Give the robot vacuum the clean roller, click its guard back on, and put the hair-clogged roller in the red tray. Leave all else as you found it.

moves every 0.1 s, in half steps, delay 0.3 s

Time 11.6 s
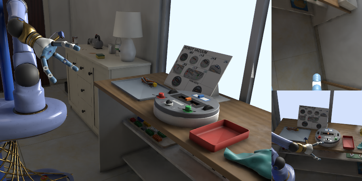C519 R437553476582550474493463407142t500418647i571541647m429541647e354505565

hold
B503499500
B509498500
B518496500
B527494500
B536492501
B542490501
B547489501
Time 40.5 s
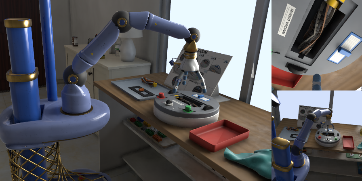C519 R566592539502600501585498553142t500418647i571541647m429541647e483516535

hold
hold
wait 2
R501498502
hold
hold
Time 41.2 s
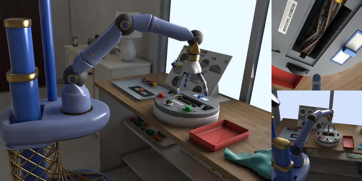C519 R567594538500600500585500553142t500418647i571541647m429541647e487519535

hold
Rt500497498i501501499m499500499
Rt500512504i492495503m508495503
Rt500512504
Rt500512504i492495503m508495503
Rt500512504i491495503m509495503
Rt500512503i491495502m509495502
Rt500512503i491495502m509495502
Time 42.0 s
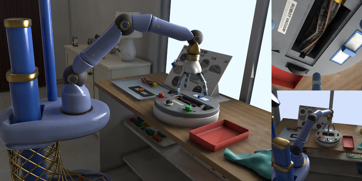C519 R567593538500600500585500553136t500425649i566538649m434538648e487519535

Rt500512502i491495502m509495502
Rt500512501i491495501m509495501
Rt500512501i491495501m509495501
Rt500512501i491495501m509495501
Rt500512500i491495501m509495501
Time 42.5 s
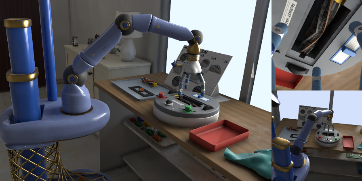C519 R567593538500600500585500553106t500442654i554531652m446531652e487519535

R500502500t500502500i498499500m502499500
R502514499t500502500i498499500m502499500
R503528501t500503500i498499500m502499500
R503534503t500503500i498499500m502499500
R503534503t500503500i498499500m502499500
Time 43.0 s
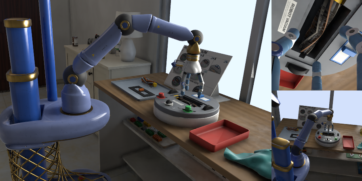C519 R567594538500600500585500553077t500459655i543525653m457525653e487519535

R503522501t500503500i498499500m502499500
hold
Rt500503500i498499500m502499500
Rt500503500i498499500m502499500
Rt500503500i498499500m502499500
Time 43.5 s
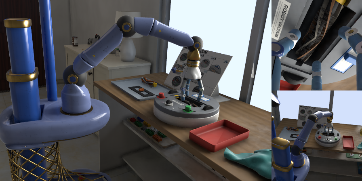C519 R568601538500600500585500553072t500462655i541524653m459524653e489521535

Rt500503500i498499500m502499500
Rt500503500i498499500m502499500
Rt500503500i498499500m502499500
R500502500t500503500i498499500m502499500
R500514500t500503500i498499500m502499500
R500530500t500503500i498499500m502499500
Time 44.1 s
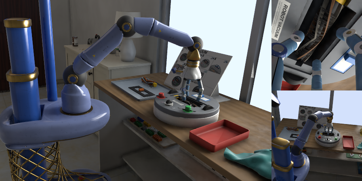C519 R568601538500600500585500553063t500468655i538522653m462522653e489521535

R500538500t500503500i498499500m502499500
R500536500t500503500i498499500m502499500
R498522501t500503500i498499500m502499500
Rt500503499m502499500
Rt500501500m501500500
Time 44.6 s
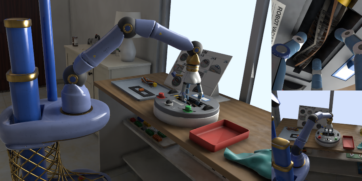C519 R568608538500600500585500553056t500473655i535520653m465520653e490522535

Ri501500500
hold
R500502500
R500500500
R500498500m500499500
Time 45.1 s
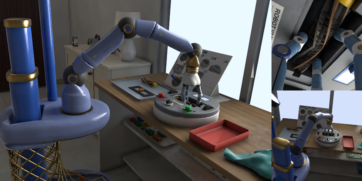C519 R568608538500600500585500553055t500474655i535520653m465520653e490522535

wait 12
R500498500
hold
R500498500
Rt500513496
Rt500516496
Rt500516495
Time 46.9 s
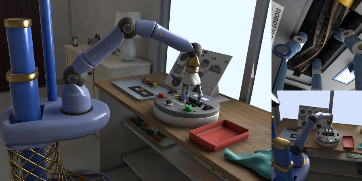C519 R568608538500600500585500553056t500473655i535520653m465520653e490522535

Rt500516495
Rt500516495
Rt500516494i500497500
hold
hold
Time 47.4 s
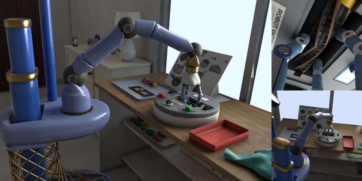C519 R568608538500600500585500553054t500478654i535522653m465522653e490522535

hold
hold
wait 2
R498500501
R494500496
R494500496
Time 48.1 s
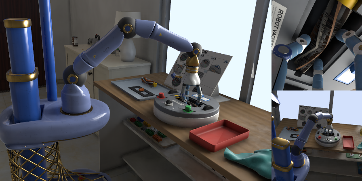C519 R567608538500600500585500553054t500479653i535523653m465523653e490522535

hold
hold
R500498500
Rt500506497
R500498500t500508497
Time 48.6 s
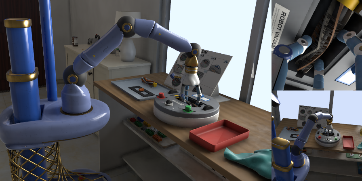C519 R567608537500600500585500553054t500482652i535525653m465526653e489521535

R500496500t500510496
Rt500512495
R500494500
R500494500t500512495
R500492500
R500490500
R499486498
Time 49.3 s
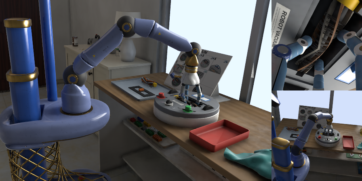C519 R567607537500600500585500553054t500483651i535526653m465526653e489521535

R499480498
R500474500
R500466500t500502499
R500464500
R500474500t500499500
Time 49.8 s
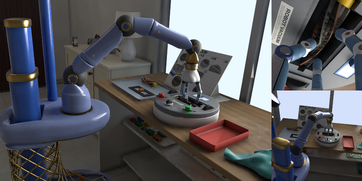C519 R566603537500600500585500553043t500493647i536520653m465520653e488520535

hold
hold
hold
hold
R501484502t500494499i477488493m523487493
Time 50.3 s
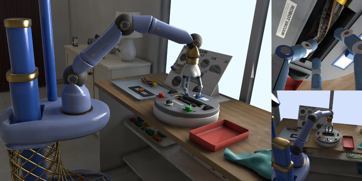C519 R567598537500600500585500553043t500492647i536519653m465520653e487519535

R503470503t500488500i481490493m518490493
R503474503t500483500i490495494m509495494
Rt500482500i506504497m494504497
Rt500482500i514508500m486508500
Rt500482500i516510500m484510500
Rt500482500i517510500m483510500
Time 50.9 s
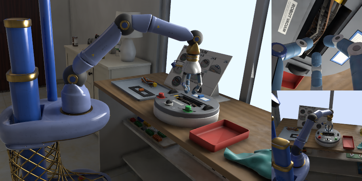C519 R567593538500600500585500553024t500482647i518510647m482510647e487519535

Rt500482500i517510500m484510500
Rt500482500i517509500m484510500
Rt500482500i516509500m483510500
Rt500482500i516509500m483509500
Rt500482500i516510500m483509500
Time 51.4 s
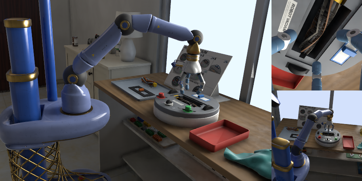C519 R567593538500600500585500553076t500454647i539523647m461523647e487519535

Rt500481499i516510499m484509499
Rt500490500i512507499m489507499
Rt500494500
Rt500496500
Rt500498500m499500500
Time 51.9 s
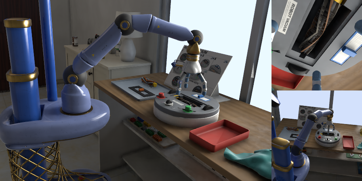C519 R567593538500600500585500553134t500425647i564537647m435537647e487519535

hold
Rt500497498i501501499
Rt500505502i494496502m508495503
Rt500512504i492495503
Rt500512504i492495503m509495503
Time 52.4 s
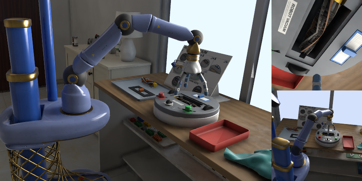C519 R567593538500600500585500553142t500418647i571541646m429541646e487519535

Rt500512504i491495503m509495503
Rt500512503i491495502m509495502
Rt500512503i491495502m509495502
Rt500512503i491495502m509495502
Rt500512501i491495501m509495501
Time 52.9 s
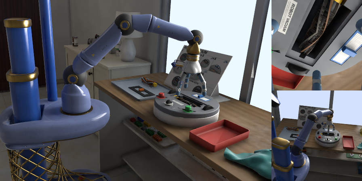C519 R567593538500600500585500553124t500431651i561535650m440535650e487519535

Rt500512501i491495501m509495501
Rt500512501i491495501m509495501
Rt500512500i491495500m509495500
Rt500513500i491495500m509495500
R500502500t500502500i498499500m502499500
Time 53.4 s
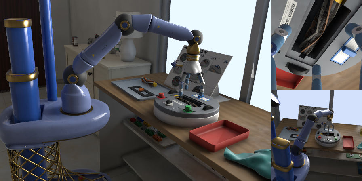C519 R567593538500600500585500553094t500448654i549528652m452528652e487519535

R503514501t500503500i498499500m502499500
R503528503t500503500i498499500m502499500
R503534503t500503500i498499500m502499500
R503532501t500503500i498499500m502499500
R503520501t500503500i498499500m502499500
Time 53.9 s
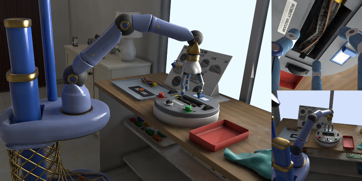C519 R567595538500600500585500553073t500460655i541524652m460523652e487519535

Rm502499500
R500500500t500503500i498499500m502499500
Rt500503500i498499500m502499500
Rt500503500i498499500m502499500
Rt500503500i498499500m502499500
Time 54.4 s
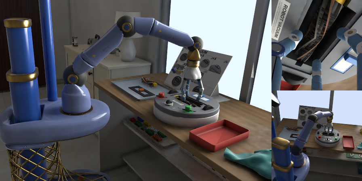C519 R568601538500600500585500553065t500466654i538522652m463521652e489521535

R500516500t500503500i498499500m502499500
R500546500t500503500i498499500m502499500
R501552502t500503500i498499500m502499500
R501530502t500503500i498499500m502499500
Rt500503500m502499500
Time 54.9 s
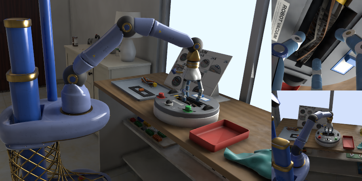C519 R568603538500600500585500553058t500470654i536521652m465520652e489521535

R500504500t500501500i500501500m501500500
hold
R500502500
R500500500
R500498500m500499500
Ri501501500
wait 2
Rt500515496
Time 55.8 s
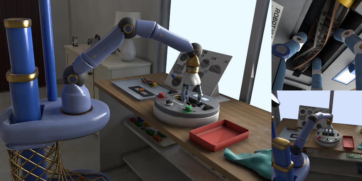C519 R568608538500600500585500553054t500473655i534519652m466519653e490522535

hold
Rt500516495
Rt500516495i500499500
Rt500516494
Rt500516494m499497500
hold
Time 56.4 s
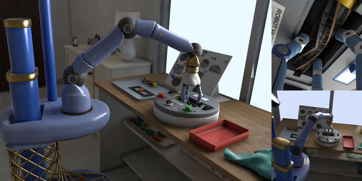C519 R568608538500600500585500553053t500477653i535521652m466521653e490522535

hold
hold
R500500500
R495500498
R495500498
Rt500511496
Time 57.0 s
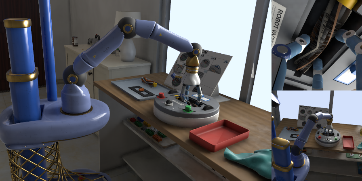C519 R568608538500600500585500553053t500479653i535522652m466522653e490522535

Rt500514494
Rt500515494
Rt500512495
R499498498t500512495
R499496498
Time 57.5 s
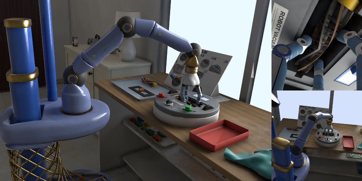C519 R567608537500600500585500553053t500482652i535524652m466525653e489521535

hold
R500494500t500512495
R500492500
R500490500
R500490500
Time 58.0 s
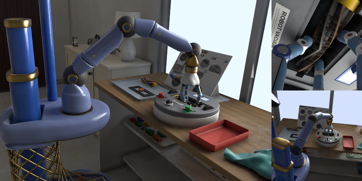C519 R567608537500600500585500553053t500483651i535525652m466526653e489521535

R500486500
R500480500
R500474500
R500466500
R500462500
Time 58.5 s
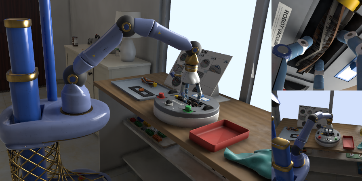C519 R567605537500600500585500553053t500484651i535525652m466526653e488520535

R500474500
hold
hold
hold
hold
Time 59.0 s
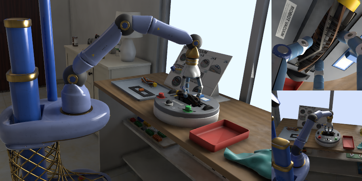C519 R567598537501600500585500553053t500484650i535526652m465526653e487519535

hold
hold
hold
R499500498
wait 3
R500476500
R500454496499498498500
R505436481498486490500
R510434464497472482500
R513438450495460476500
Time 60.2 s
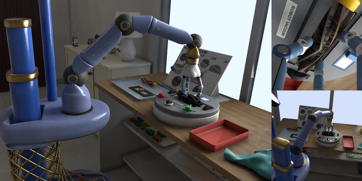C519 R567597537500600500585500553053t500484650i535526652m465526653e487519535

R515448440491454471500
R518458435487450471500
R517464433484450474500
R518472431481448479500
R521478427479448485500
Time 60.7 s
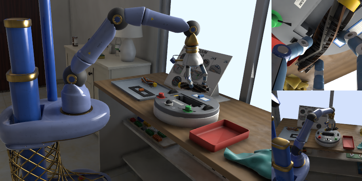C519 R570580525520598498563489577053t500484650i535526652m465526653e476510529

R522490425477446492500
R522502425474446499500
R523516427472446505500
R523530427470448512500
R524546429468450517500
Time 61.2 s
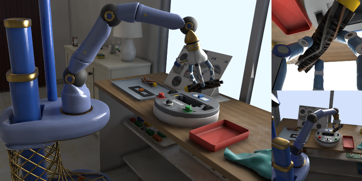C519 R575575509534594494524497597053t500484650i535526652m465526653e473509523

R524558430467452521500
R522572436470454522500
R519582439473458524500
R515588451478466519500
R512592465484476515500
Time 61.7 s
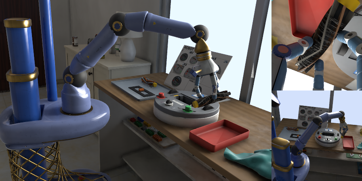C519 R581584489527595484477522595053t500484650i535526652m465526653e484519515

R507584480490486508500
R503572492494494502500
R500552500
R498536501
R500518500500500500500
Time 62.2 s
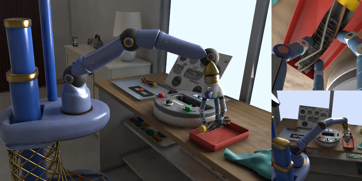C519 R584606477517595475448530580052t500484650i535526652m465526653e495533511

hold
hold
hold
Rt500497500
hold
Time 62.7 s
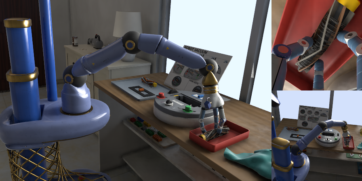C519 R584614477517595474448531579052t500484650i535526652m465526653e497535511

Rt500497499
R500500500t500497499
Rt500497499m501498500
Rt500497499
Rt500497499m500499500
Rt500497499m500499500
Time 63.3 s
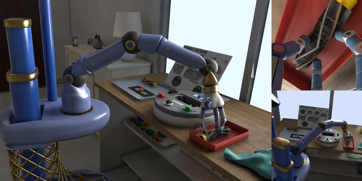C519 R584614477517595474448531579053t500478650i535521652m465521653e497535511

Rt500496499
Rt500495500
Rt500494500
Rt500493500
R500496500t500506498i484491494m514493494
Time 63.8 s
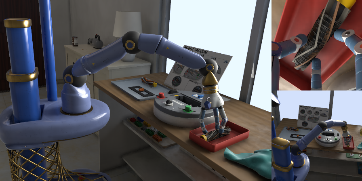C519 R584614477517595474448531579055t500473649i535520652m465519653e497535511

R500476500t500503498i487493493m509496494
R499448503t500497498i496498494m502500495
R495418510501496497500t500489499i509505498m492505498
R490402523505492496500i511506501
R477406552508486493500
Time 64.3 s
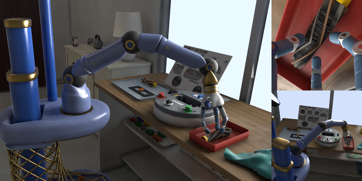C519 R584613477517595474448531579041t500472647i524514648m474514649e496534511

R467422580513478489500
R457442600515472488500i501501500
R454462608515470488500
R452478615512470491500
R451484618507470497500
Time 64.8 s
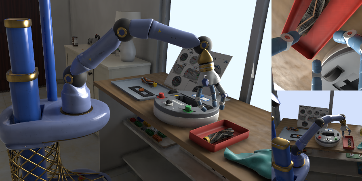C519 R579589490527595483440531574061t500461647i533519647m467519647e481516515

R452492620503470501500
R453498621501470504500
R453500621502470506500
R452500620500470506500
R454500619500470504500
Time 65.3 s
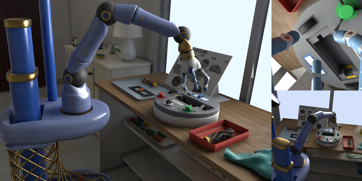C519 R569585518535594495426530560062t500461646i534519647m466519647e468506521

R454500619501470502500
R454500619501470502500
R452500620501470504500
R454500619501472504500
R453500617501472502500
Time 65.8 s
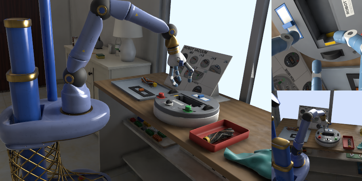C519 R557585549532595504412528538062t500461646i534519647m466519647e461502528

R453498617500470500500
R454500619502470499500
R454500619502470499500
R454500619502470499500
R453500617502472499500
